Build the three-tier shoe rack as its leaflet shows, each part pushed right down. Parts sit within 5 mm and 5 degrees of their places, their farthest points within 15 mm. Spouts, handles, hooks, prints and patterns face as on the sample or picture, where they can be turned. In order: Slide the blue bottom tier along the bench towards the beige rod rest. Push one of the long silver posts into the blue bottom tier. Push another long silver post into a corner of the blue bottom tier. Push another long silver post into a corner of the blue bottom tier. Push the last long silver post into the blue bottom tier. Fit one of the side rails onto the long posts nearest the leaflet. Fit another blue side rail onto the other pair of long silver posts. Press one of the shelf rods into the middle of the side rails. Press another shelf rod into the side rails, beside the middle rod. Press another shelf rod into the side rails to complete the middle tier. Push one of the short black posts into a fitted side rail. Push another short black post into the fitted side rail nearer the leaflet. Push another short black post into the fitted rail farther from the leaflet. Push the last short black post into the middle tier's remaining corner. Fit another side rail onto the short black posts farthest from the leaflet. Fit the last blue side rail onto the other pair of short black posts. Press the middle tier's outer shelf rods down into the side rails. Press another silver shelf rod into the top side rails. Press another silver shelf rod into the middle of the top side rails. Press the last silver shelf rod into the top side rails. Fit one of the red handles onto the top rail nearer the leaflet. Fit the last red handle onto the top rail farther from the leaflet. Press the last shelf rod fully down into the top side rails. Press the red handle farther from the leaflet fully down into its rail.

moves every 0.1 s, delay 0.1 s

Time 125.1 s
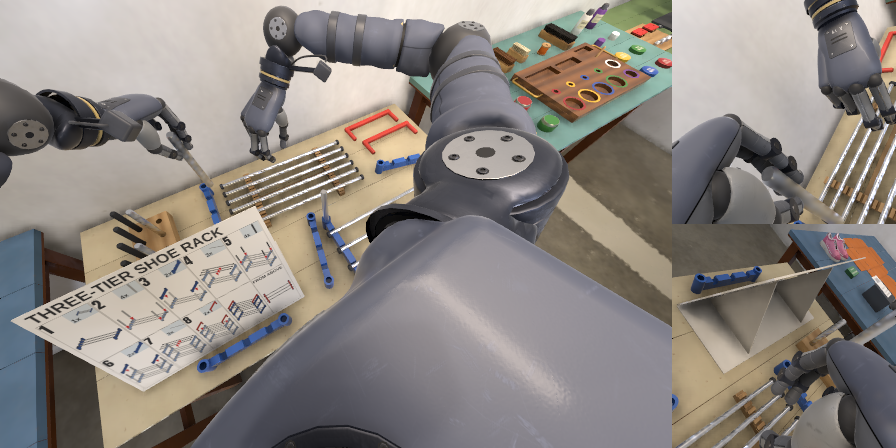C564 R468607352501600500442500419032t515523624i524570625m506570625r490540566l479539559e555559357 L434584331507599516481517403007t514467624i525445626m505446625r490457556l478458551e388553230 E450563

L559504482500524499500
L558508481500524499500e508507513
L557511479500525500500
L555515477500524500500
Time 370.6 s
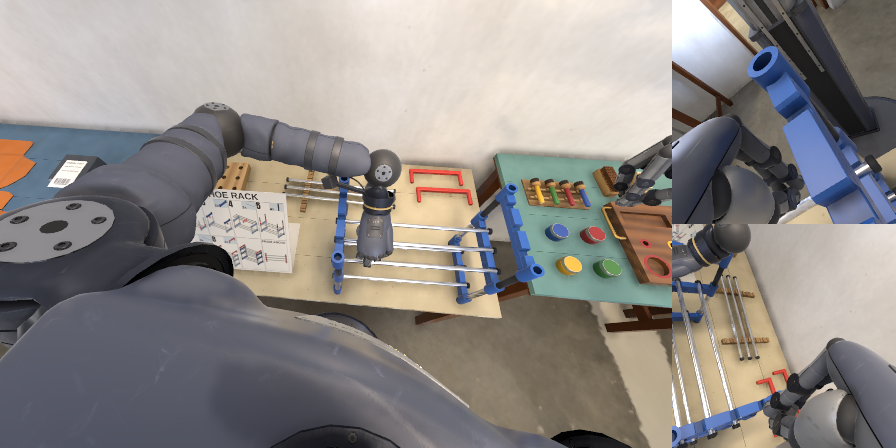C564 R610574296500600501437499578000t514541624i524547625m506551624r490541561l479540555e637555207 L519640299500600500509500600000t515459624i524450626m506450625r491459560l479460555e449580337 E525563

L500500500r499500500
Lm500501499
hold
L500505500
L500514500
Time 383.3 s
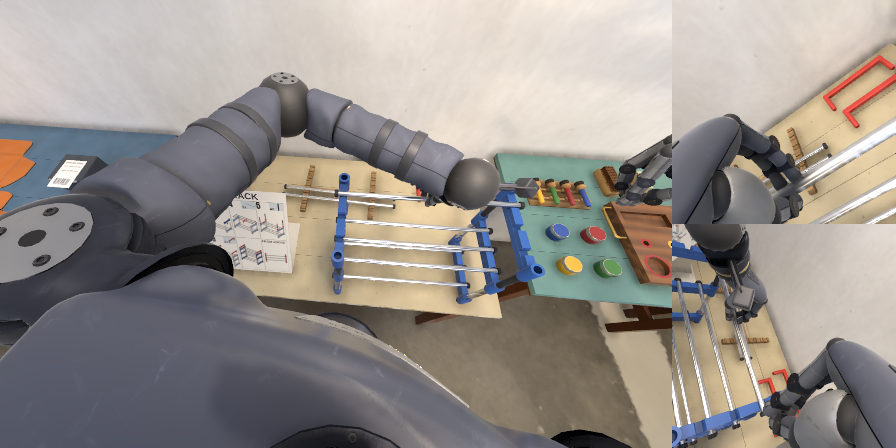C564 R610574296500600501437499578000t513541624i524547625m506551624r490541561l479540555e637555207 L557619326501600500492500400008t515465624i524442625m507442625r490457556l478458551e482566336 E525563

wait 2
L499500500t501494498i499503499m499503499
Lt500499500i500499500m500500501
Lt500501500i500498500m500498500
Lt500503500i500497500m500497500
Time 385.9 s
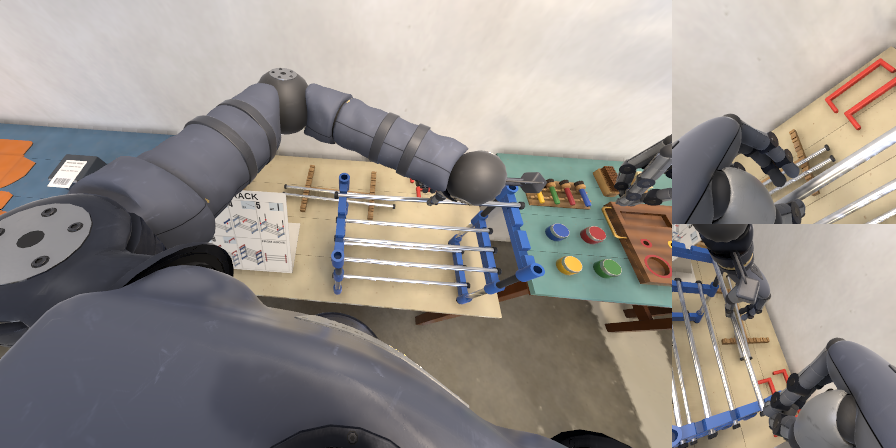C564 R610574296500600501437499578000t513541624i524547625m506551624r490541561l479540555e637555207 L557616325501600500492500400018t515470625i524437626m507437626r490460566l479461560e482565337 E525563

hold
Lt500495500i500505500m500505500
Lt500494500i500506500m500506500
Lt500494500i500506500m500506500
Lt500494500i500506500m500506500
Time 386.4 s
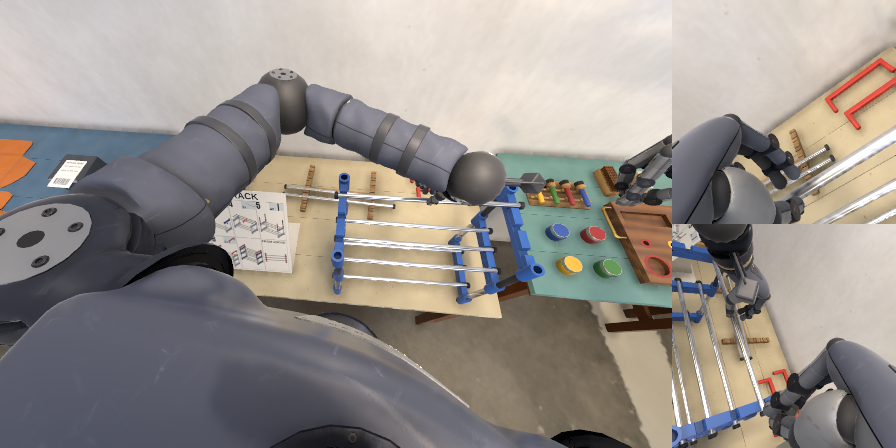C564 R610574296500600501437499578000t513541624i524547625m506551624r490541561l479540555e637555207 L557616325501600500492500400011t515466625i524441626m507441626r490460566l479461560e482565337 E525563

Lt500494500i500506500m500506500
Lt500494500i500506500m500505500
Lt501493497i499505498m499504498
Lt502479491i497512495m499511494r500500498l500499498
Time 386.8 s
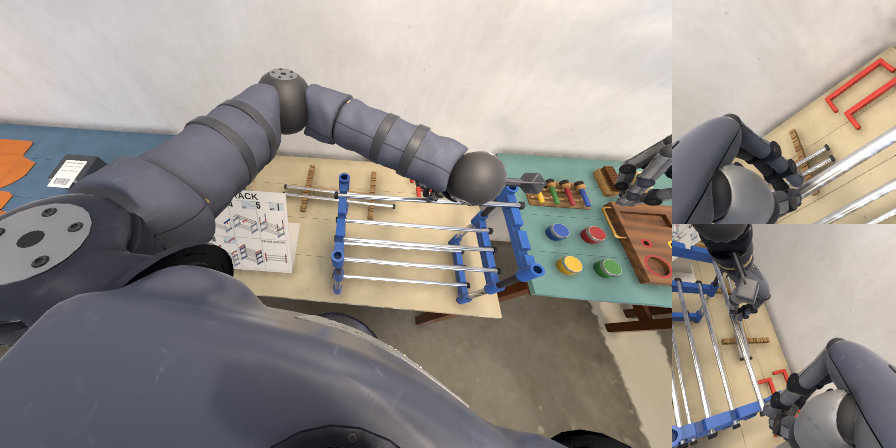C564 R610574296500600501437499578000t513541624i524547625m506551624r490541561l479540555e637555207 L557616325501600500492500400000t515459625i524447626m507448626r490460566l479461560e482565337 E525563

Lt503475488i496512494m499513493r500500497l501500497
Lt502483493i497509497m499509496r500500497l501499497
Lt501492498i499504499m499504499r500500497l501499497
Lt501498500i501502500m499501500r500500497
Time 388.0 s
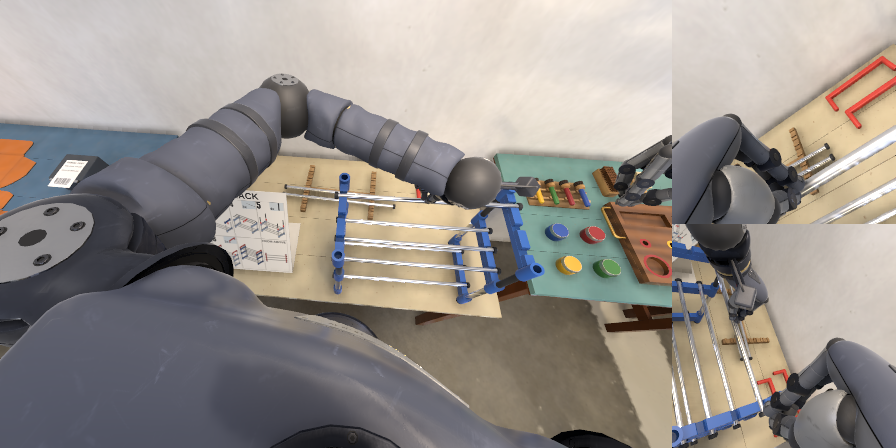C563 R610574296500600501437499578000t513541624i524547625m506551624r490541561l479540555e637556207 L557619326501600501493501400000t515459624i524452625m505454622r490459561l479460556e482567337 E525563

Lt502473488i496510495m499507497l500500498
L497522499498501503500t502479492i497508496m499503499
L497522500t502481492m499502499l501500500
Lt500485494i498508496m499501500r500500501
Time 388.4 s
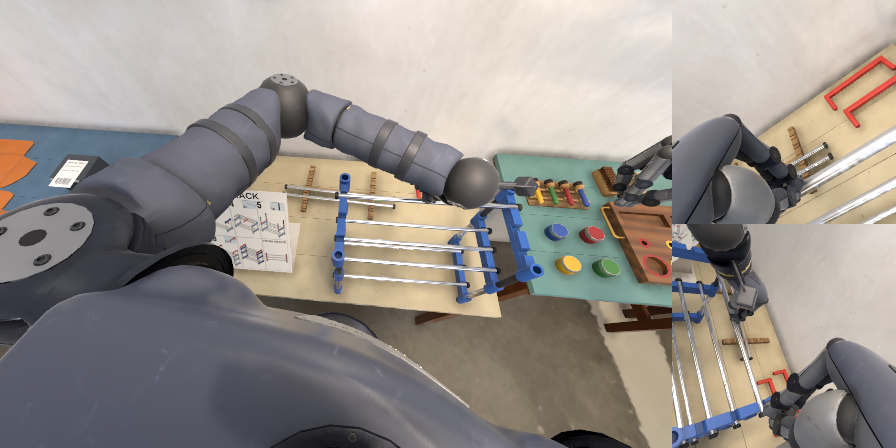C563 R610574297500600501437499578000t513541624i524547625m506551624r490541561l479540555e638556208 L557619326502600500493500400000t516457624i524449626m506456622r490459560l478460554e482567337 E525563

L498521500t501488495i498508497m500500501
L499514500499501502500t500494498i499504499m501495502r500500502l500500502
L500507500t499506500i500495500m501486503r500501503l500501504
L501499501500501501500t499514501i501487501m501481503r500502504l500501504
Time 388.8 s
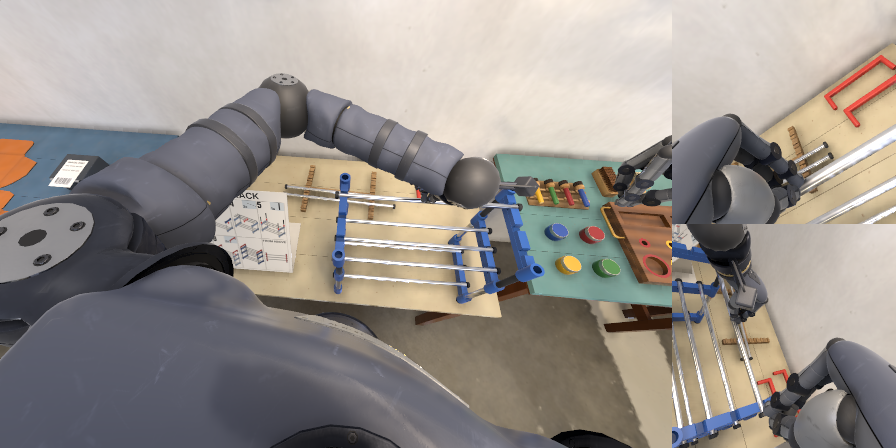C563 R610574296500600501437499578000t513541624i524547625m506551624r490541561l479540555e637556208 L557619326502600500493500400000t516456624i524448626m505455622r490459561l479460556e483567337 E525563

L501491501t499516501i501488500m501482504
L500480501t499513500i500490499m501486503r500500502l500500502e502482503
L496474504t500505500i499497499m500495501e497470507
L484483518497500499500t500501500m500499500r500499501e478477511
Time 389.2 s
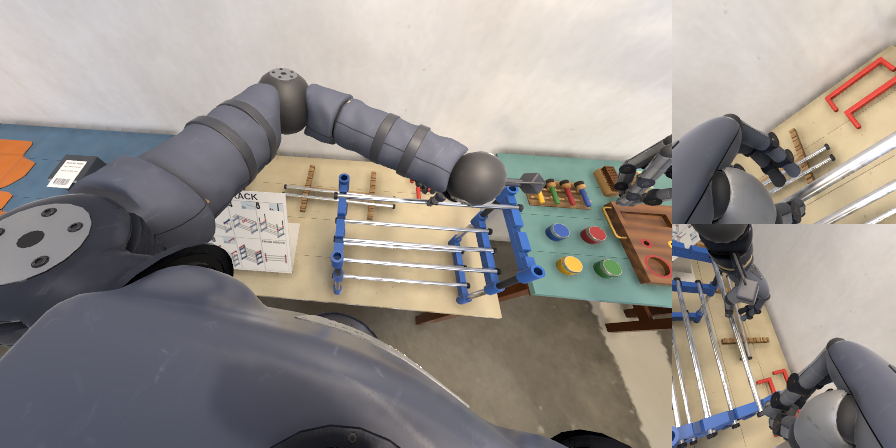C564 R610574296500600501437499578000t513541624i524547625m506551624r490541561l479540555e637555207 L557614325501600500492500400020t515471624i525436626m507436625r490461565l479461559e482563337 E525563

L473494533493501498500t500499500
L465499544491502497500t500499500
L461501548492502497500
L461501548493501497500
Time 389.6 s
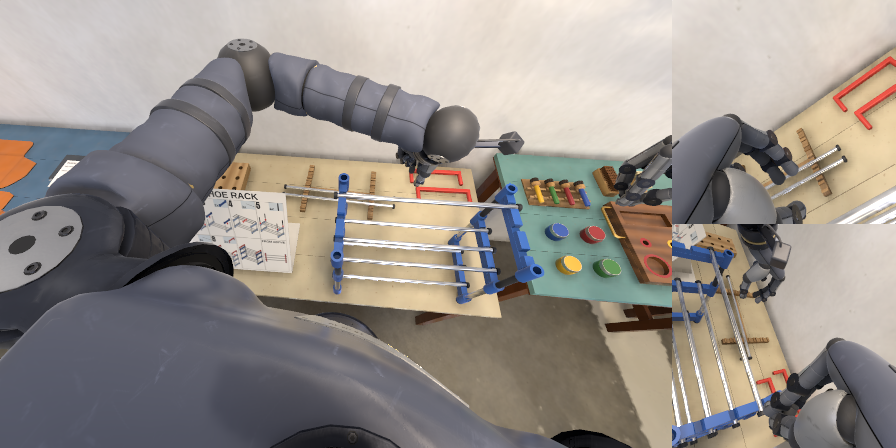C564 R610574296500600501437499578000t513541624i524547625m506551624r490541561l479540555e637555207 L545610340504599491490491401022t515472624i524435625m507435625r491460566l479461560e459558343 E525563

L462502547494501497500
L463509545495501497500
L465519544495501497500
L468531540496501498500
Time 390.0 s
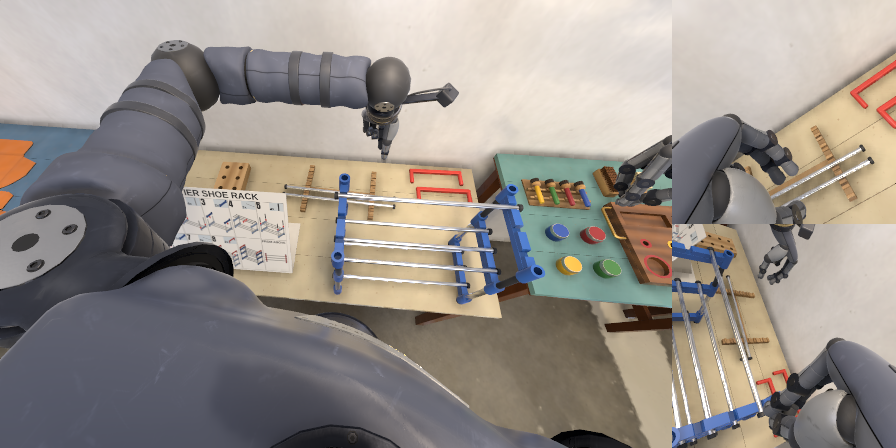C564 R610574296500600501437499578000t513541624i524547625m506551624r490541561l479540555e637555207 L531612358507598482488483402022t515472624i524435625m507435625r491460566l479461560e443559342 E525563

L472541535497501499500
L478549527
L484553520499501500500e497518495
L487556515e503519496
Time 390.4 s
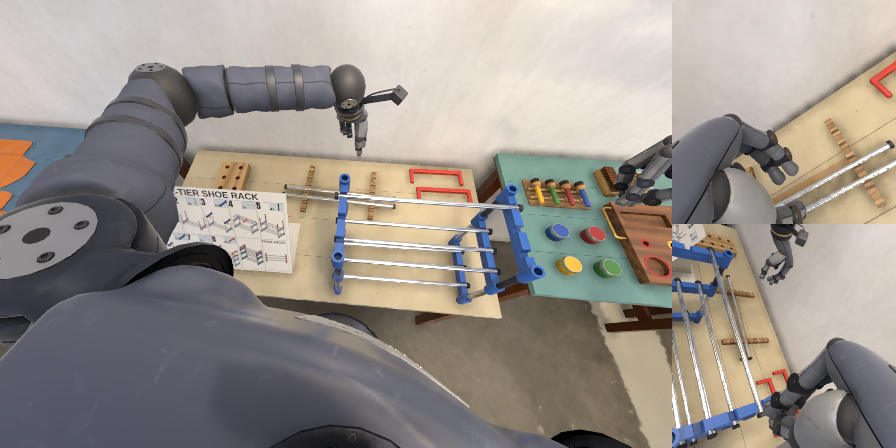C564 R610574296500600501437499578000t513541624i524547625m506551624r490541561l479540555e637555206 L519628373509597477486478403022t515472624i524435625m507435625r491460566l479461560e433566339 E525563

L489557514500500501500e507520496
L489558513501500502500
L490558514501501503500
L490558513501501504500
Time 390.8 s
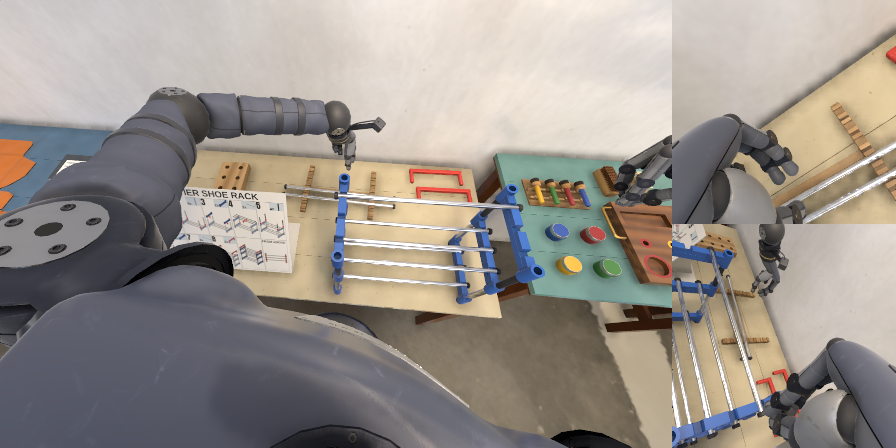C564 R610574296500600501437499578000t513541624i524547625m506551624r490541561l479540555e637555207 L513653380507597476486477404022t515472624i524435625m507435625r491460566l479461560e436574337 E525563

L490556513501501505500
L492551511501501505500
L494544508501501505500e529519493
L496535503
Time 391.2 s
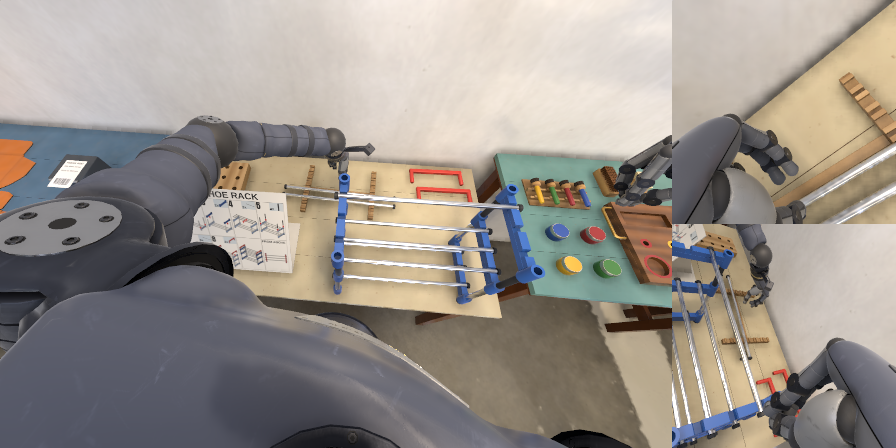C564 R610574296500600501437499578000t513541624i524547625m506551624r490541561l479540555e637555207 L508680386499597476485476404022t515472624i524435625m507435625r491460566l479461560e449587333 E525563

L498527500501500501500
L499515498
hold
L500500500501500500500
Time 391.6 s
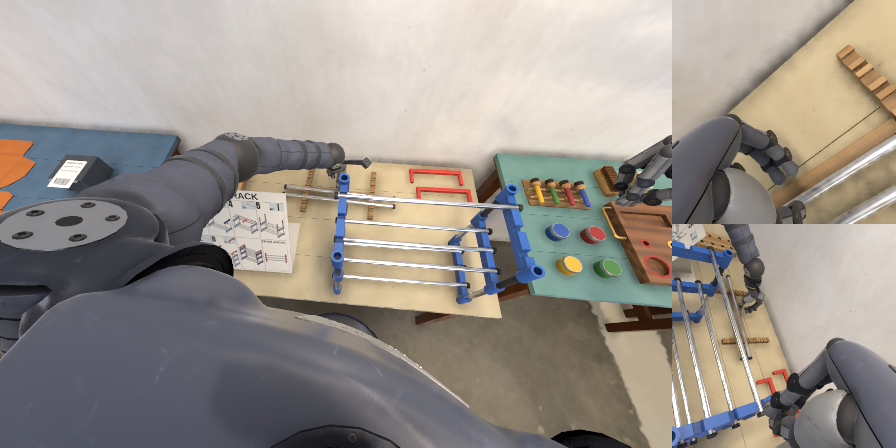C564 R610574296500600501437499578000t513541624i524547625m506551624r490541561l479540555e637555207 L507689387497597477485477404022t515472624i524435625m507435625r491460566l479461560e453591331 E525563

hold
hold
L500510498
L500519497
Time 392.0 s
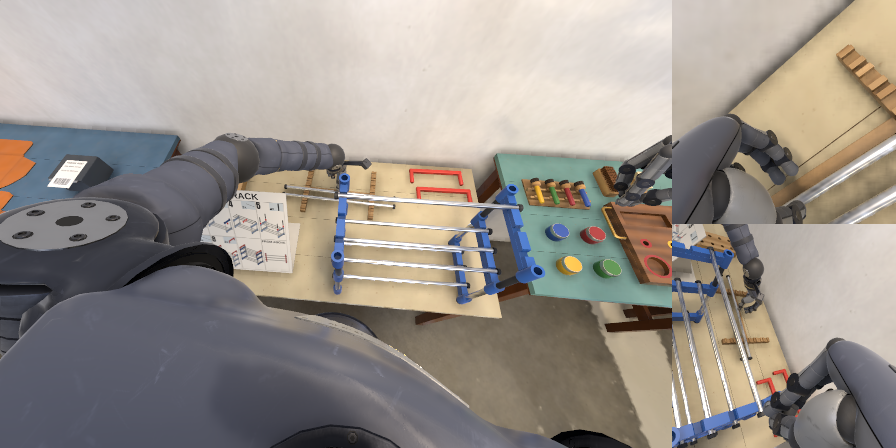C564 R610574296500600501437499578000t513541624i524547625m506551624r490541561l479540555e637555207 L507689387497597478485477404022t515472624i524435625m507435625r491460566l479461560e453591331 E525563

L500520496
L500515497
L499509498
hold
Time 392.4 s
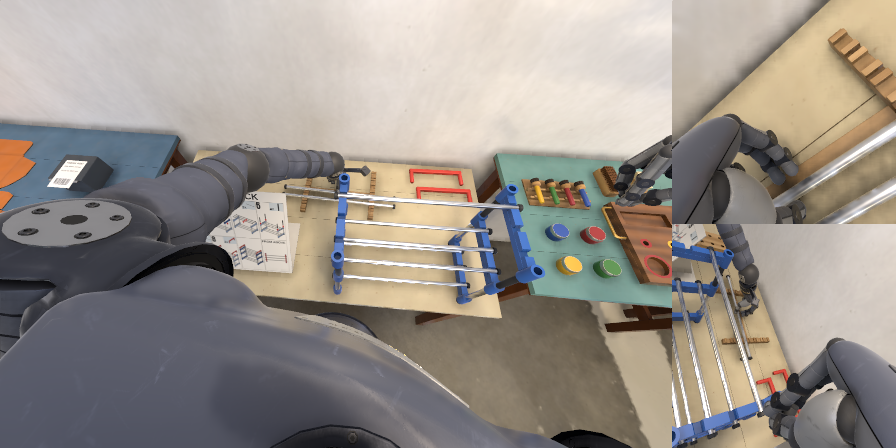C564 R610574296500600501437499578000t513541624i524547625m506551624r490541561l479540555e637555207 L507697385497597477485477404022t515472624i524435625m507435625r491460566l479461560e458596328 E525563

L500500500
hold
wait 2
Lt500496500i500505500m500505500
hold
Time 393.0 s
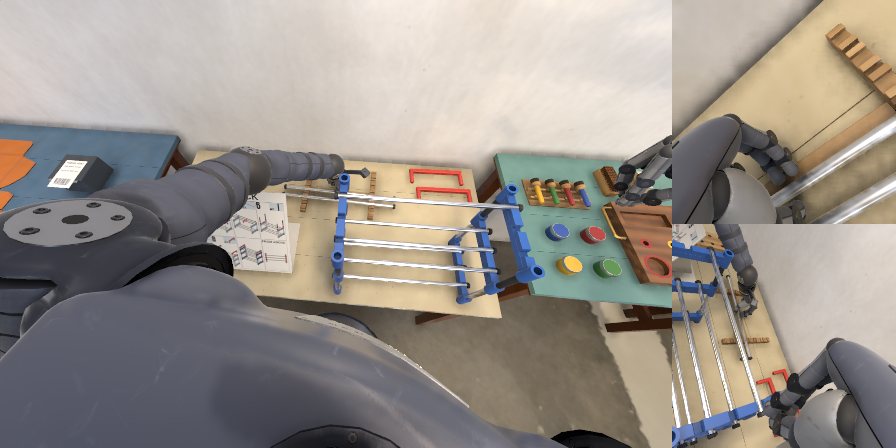C564 R610574296500600501437499578000t513541624i524547625m506551624r490541561l479540555e637555207 L507698385497597478485477404022t515472624i524435625m507435625r491460566l479461560e458596327 E525563

Lt500496500i500505500m500505500
Lt500496500i500505500m500505500
Lt500496500i500505500m500505500
Lt500496500i500506500m500506500
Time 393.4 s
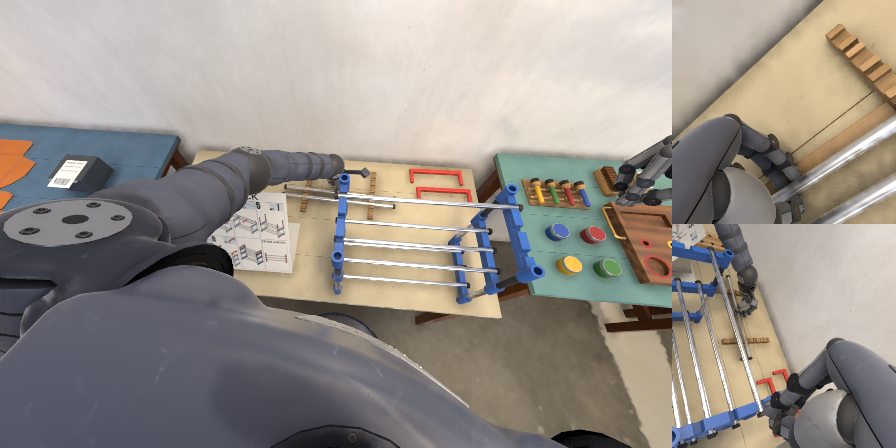C564 R610574296500600501437499578000t513541624i524547625m506551624r490541561l479540555e637555207 L507698385497597478485477404010t515467624i524441626m507442626r491460566l479461560e458596328 E525563

Lt500498499i500502499m500501499
Lt500492497i499502498m499502498r500500499l500500498
Lt501487496i499503498m499504497r500500497l501500497
Li499505498
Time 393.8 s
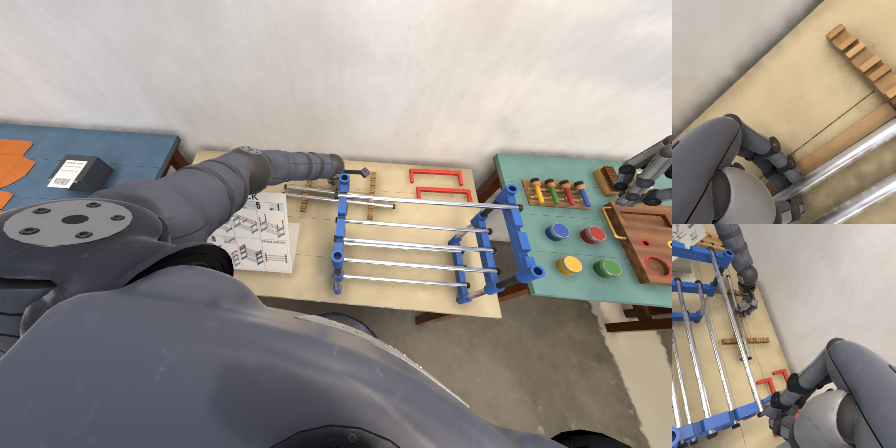C564 R610574296500600501437499578000t513541624i524547625m506551624r490541561l479540555e637555207 L507698385497597478485477404009t515466624i524443625m506443625r491460565l478461559e458596327 E525563

Lm500505498r500500497l501499497
Lt501490497r500500497
Ll500500498
Lr499500497l500500498
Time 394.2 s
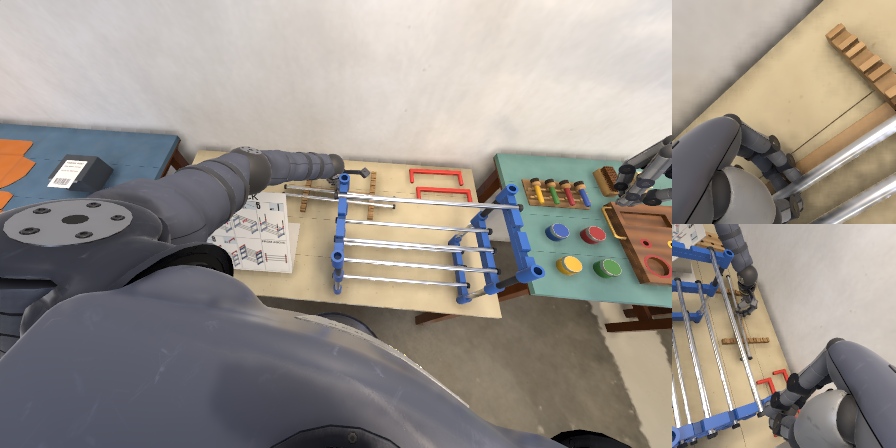C564 R610574296500600501437499578000t513541624i524547625m506551624r490541561l479540555e637555207 L507698385497597478485477404008t515465624i524443625m506443625r491460562l479460556e458596328 E525563

hold
L500492500r500499497l500499498
L500480500
L500468499501499501500e476480513
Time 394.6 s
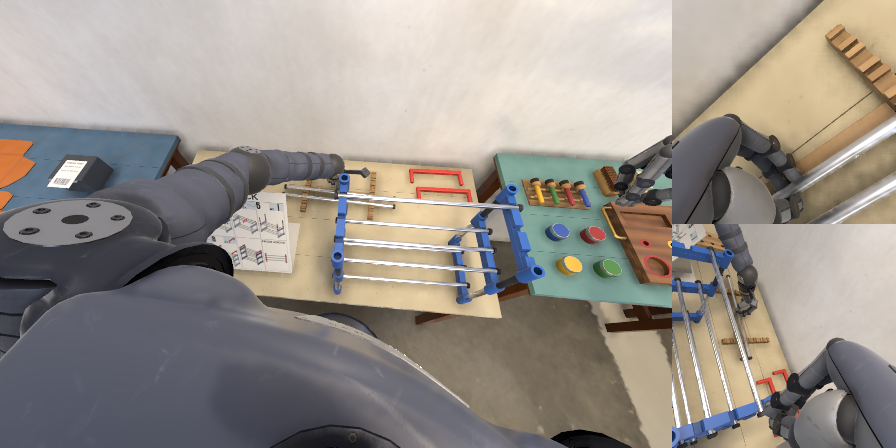C564 R610574296500600501437499578000t513541624i524547625m506551624r490541561l479540555e637555207 L507695385497597478485478404008t515465624i524443625m506443625r490459558l479459553e455594329 E525563

L503461494r499499499l500499498e474476514
L506454490501500500500e473475512
L508447487501500500500e473474510
L510441485502499500500r500499499e476473509
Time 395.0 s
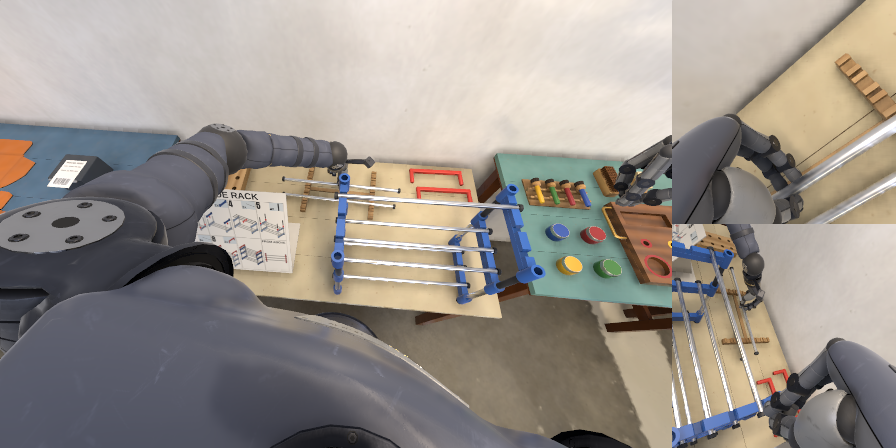C564 R610574296500600501437499578000t513541624i524547625m506551624r490541561l479540555e637555207 L508680383497598479486479403008t515465624i524443625m506443625r490459557l478458551e446586334 E525563

L511440485502499500500e481474508
L510440485502500500500e485475507
L510441485502500500500e488476506
L511441485501499500500e493476506
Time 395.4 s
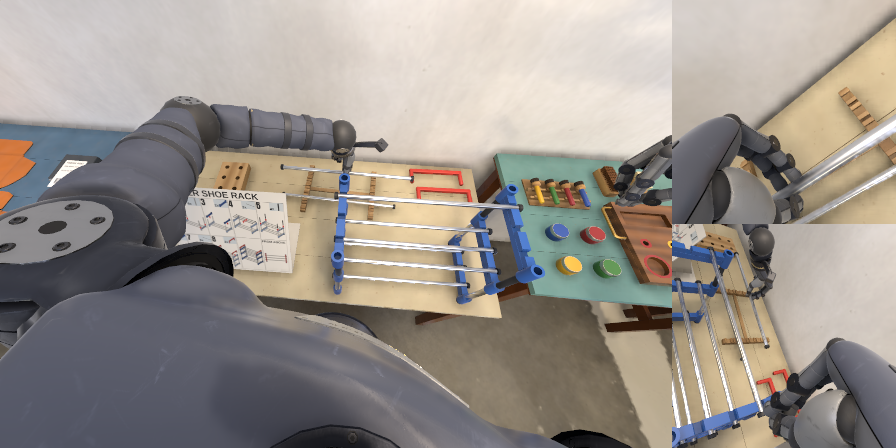C564 R610574296500600501437499578000t513541624i524547625m506551624r490541561l479540555e637555207 L512655377497599484487483402008t515465624i524443625m506443625r490458556l478458551e437575337 E525563

L511441485501499500500e496476506
L511441484502500500500e499476506
L511441484502499500500e503476506
L514443480502499500500
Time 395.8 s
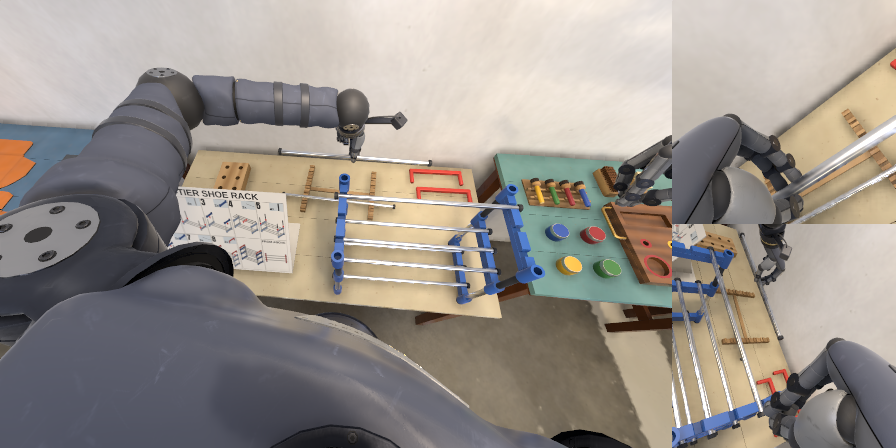C564 R610574296500600501437499578000t513541624i524547625m506551624r490541561l479540555e637555207 L517629370498599487488487402008t515465624i524443625m506443625r490458556l478458551e435565340 E525563

L518447474502500500500
L523455467502500500500
L528464460502499500500
L532476454502499500500e541491505
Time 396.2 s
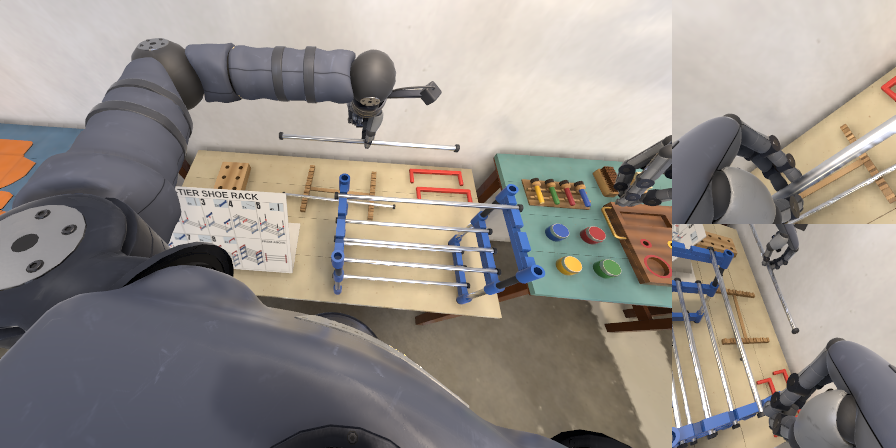C564 R610574296500600501437499578000t513541624i524547625m506551624r490541561l479540555e637555207 L524606359499600491489491401008t515465624i524443625m506443625r490458556l478458551e441557342 E525563

L534487451502499500500e546493503
L535495449502500500500e551488500
Ri500502500 L535498448502500500500e555473497
L534500448502499500500e558467491
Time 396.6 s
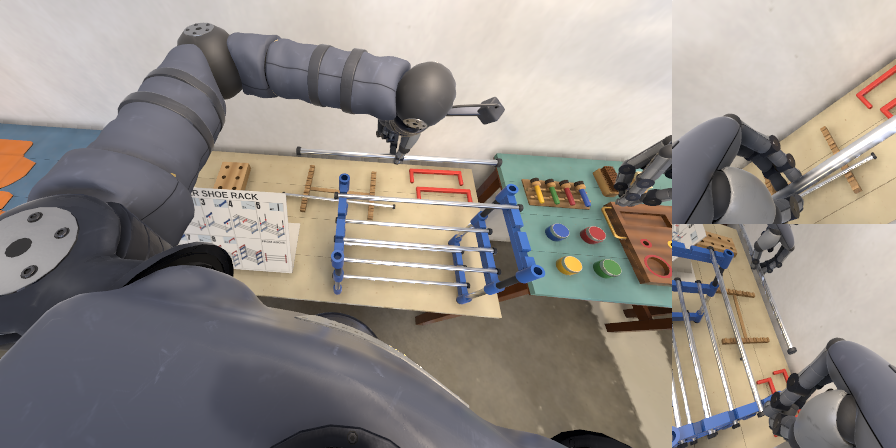C564 R610574296500600501437499578000t513541624i524547625m506551624r490541561l479540555e637556207 L540599335499600495490495401008t515465624i524443625m506443625r490458556l478458551e466549343 E525563

L534502449503499500500e559468485
L530511455e553484482
L522525467502499499500e542506483
L514533480
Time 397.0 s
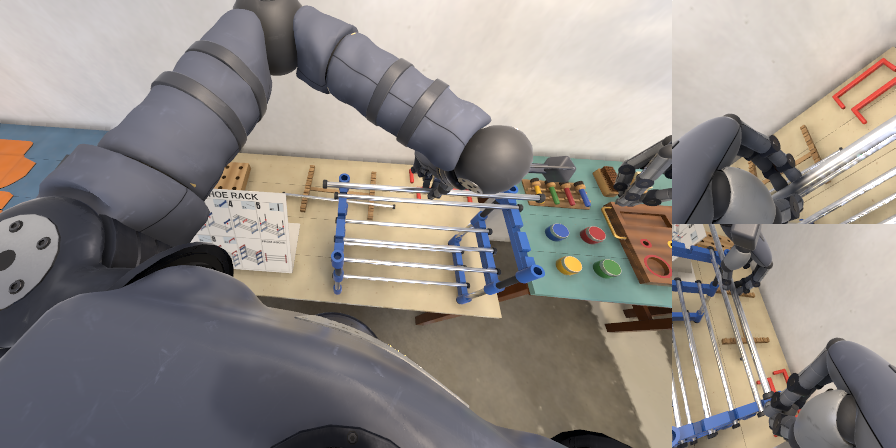C564 R610574296500600501437499578000t513541624i523547625m506551624r490541561l479540555e637556207 L552601317499600499491499400008t515465624i524443625m506443625r490458556l478458551e485541338 E525563

Ri501502500 L506531491
L501522497
hold
hold
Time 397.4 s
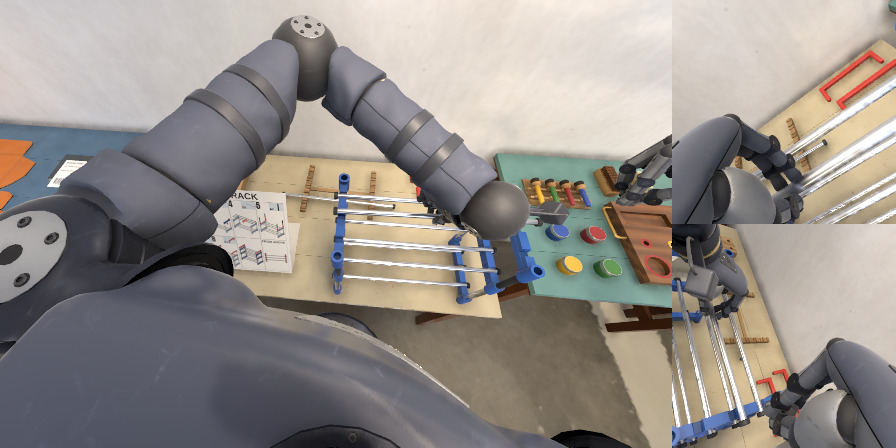C564 R610574296500600501437499578000t513541624i524547625m506551624r490541561l479540555e637555207 L556614311500600500492500400008t515465624i524443625m506443625r490458556l478458551e493548334 E525563

hold
hold
hold
hold
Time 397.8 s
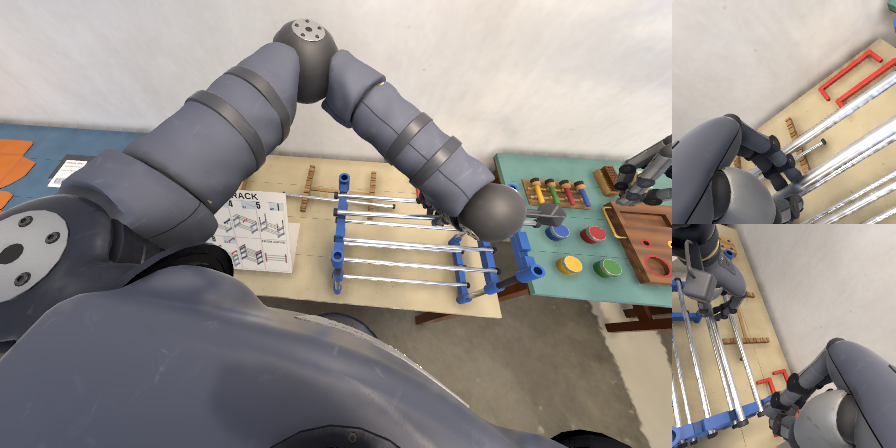C564 R610574296500600501437499578000t513541624i524547625m506551624r490541561l479540555e637555207 L556614311500600500492500400008t515465624i524443625m506443625r490458556l478458551e492549334 E525563

L500499501
hold
hold
hold
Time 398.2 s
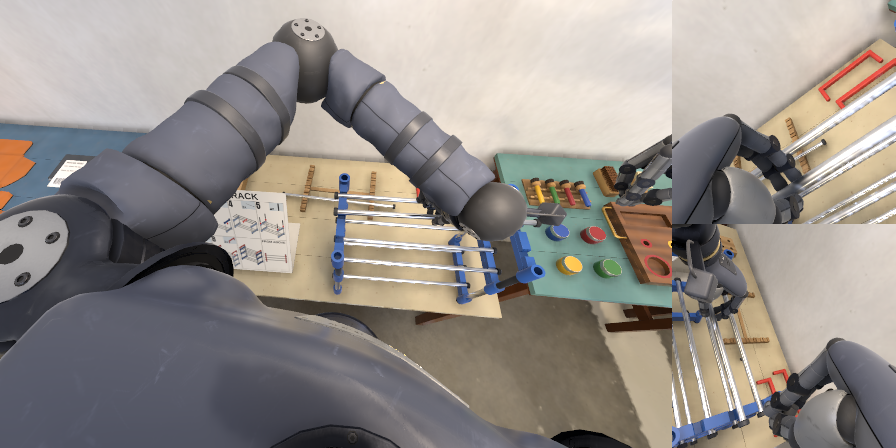C564 R610574296500600501437499578000t513541624i524547625m506551624r490541561l479540555e637555207 L557614311500600500492500400008t515465624i524443625m506443625r490458556l478458551e492548334 E525563

L498504499500500501500
L496508499500501502500
L497509499501501502500
L499508500
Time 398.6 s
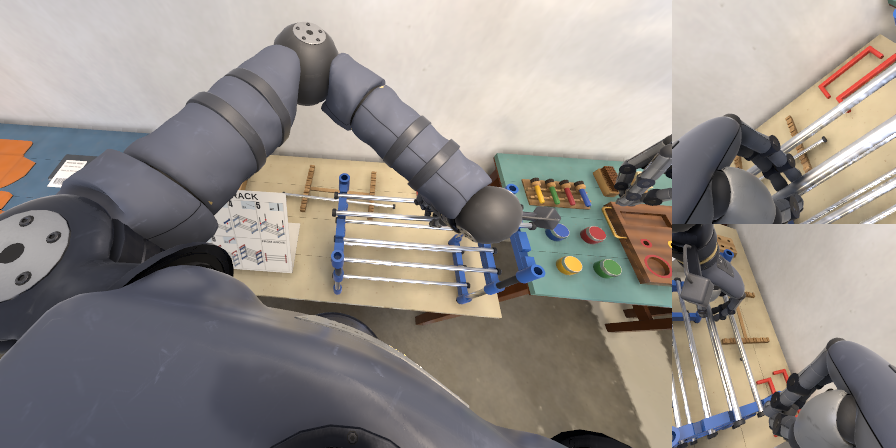C564 R610574296500600501437499578000t513541624i524547625m506551624r490541561l479540555e637555207 L555616311498600500491500400008t515465624i524443625m506443625r490458556l478458551e492549334 E525563

L500507500
L500507499t502489496m500506497r500499500
hold
L499501500
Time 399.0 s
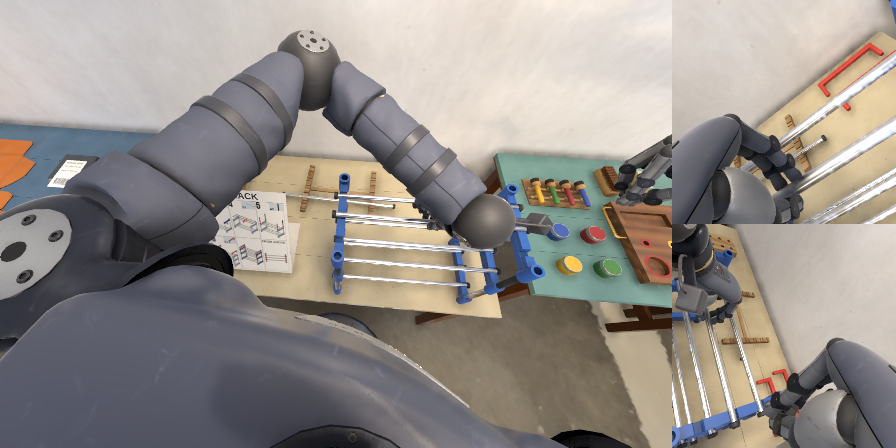C564 R610574296500600501437499578000t513541624i524547625m506551624r490541561l479540555e637555207 L555619311498600501491501400008t516465624i524443625m507443625r490457556l478458551e493551334 E525563

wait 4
Lt501495499i499503499m499503499
Lt500499500i500500501m500501500
Lt500501500i500498500m500498500
Lt500502500i500497500m500497500
Lt500503499i500497499m500497499
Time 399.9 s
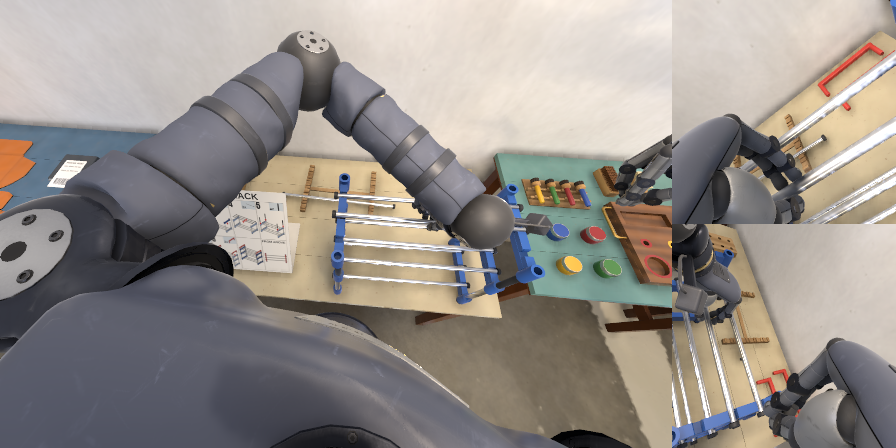C564 R610574296500600501437499578000t513541624i524547625m506551624r490541561l479540555e637555207 L555619311498600501491501400011t516467624i524441626m507441625r490457556l478458551e493551334 E525563

Lt500502500m500498500
Lt500501500i500497500m500497500r500501502l500501501
Lr500500504l501502505
Lr500501504l500501504
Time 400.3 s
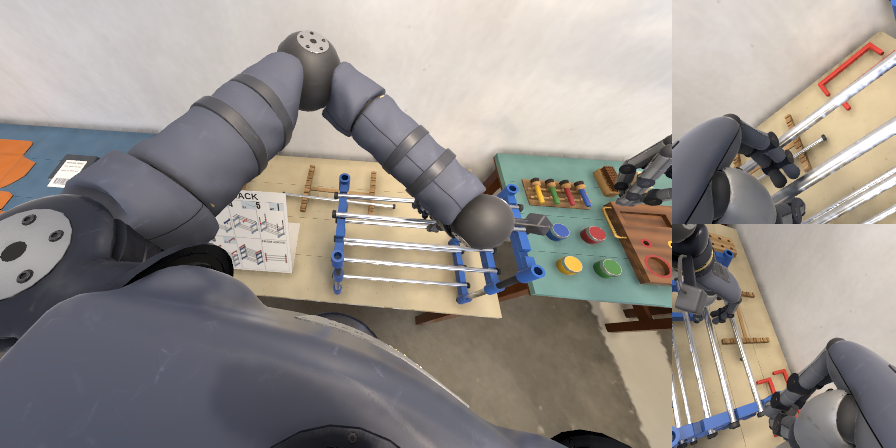C564 R610574296500600501437499578000t513541624i524547625m506551624r490541561l479540555e637555207 L555619311498600501491500400017t516469624i524437625m507437625r490458558l478460552e493551334 E525563

L500500500r500503504l500501503
L500498500t499501500r500502504l500500502
L500495499r500501505
L500492499l500500502e501491500
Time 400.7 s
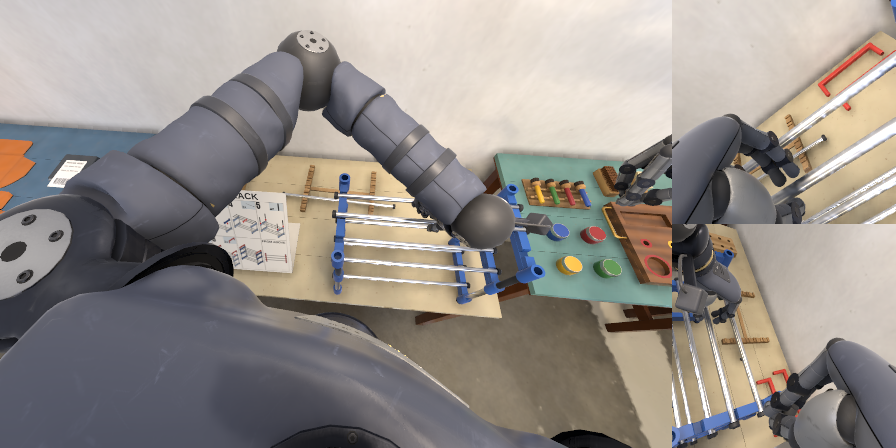C564 R610574296500600501437499578000t513541624i524547625m506551624r490541561l479540555e637555207 L555619311498600501491501400018t515470624i524437625m507437625r490460564l478460556e493551334 E525563

L500491499e499492501
L500492499l500500502e500497500
Le500498500
Ll501500501
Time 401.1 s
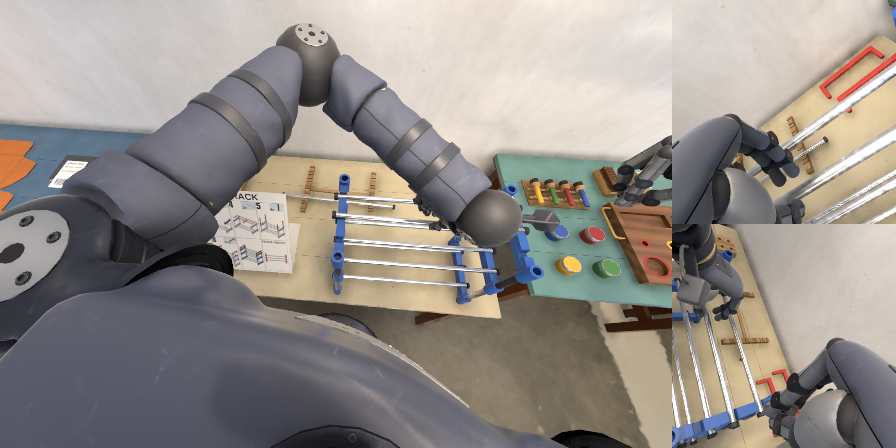C564 R610574296500600501437499578000t513541624i524547625m506551624r490541561l479540555e637555207 L556616311498600501491500400018t515470624i524437625m507437625r490460566l478460558e493549334 E525563

hold
Lm499500500l501501501
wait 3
L500500499
hold
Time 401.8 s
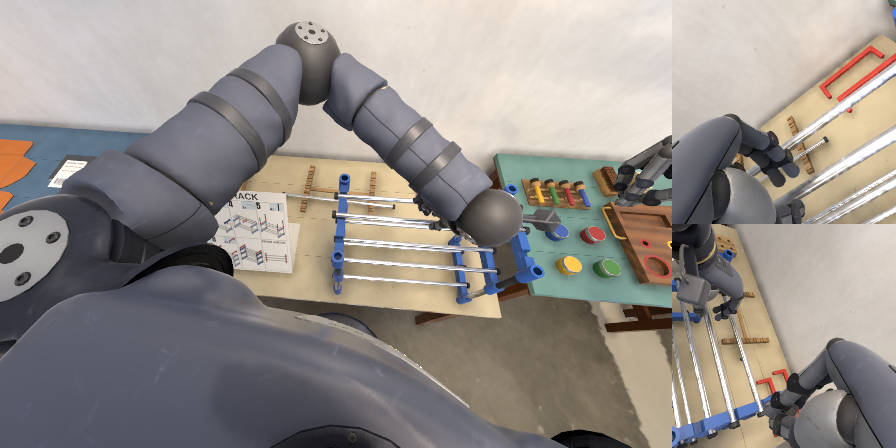C564 R610574296500600501437499578000t513541624i524547625m506551624r490541561l479540555e637556207 L555616311498600501491501400018t515470624i524437625m506437625r490460566l479461559e493549334 E525563

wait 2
L499500500t500496500i500505500m500505500
hold
Li500505500m500505500
Lt500497500i500505500m500505500
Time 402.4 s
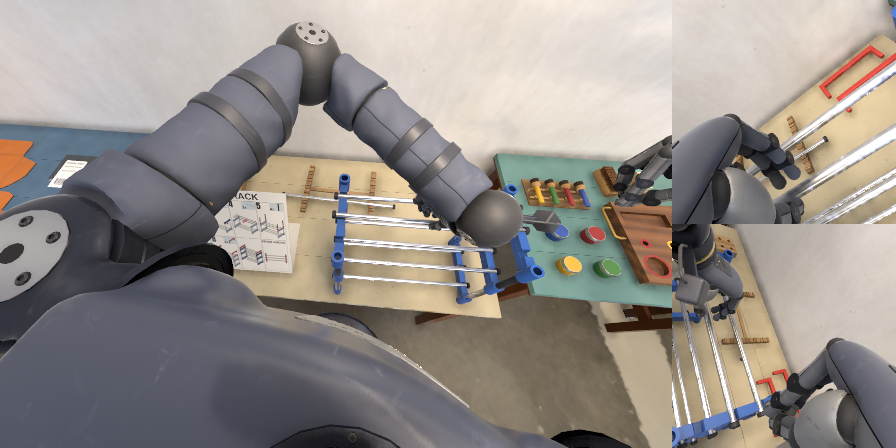C564 R610574296500600501437499578000t513541624i524547625m506551624r490541561l479540555e637556207 L555616310498600501491501400012t515467624i524441625m506441625r490460566l479461559e493549334 E525563

L500500500t500497500i500505500m500505500
Lt500497500i499505500m500505500
Lt500497501i499505500m500505500
Lt500497501
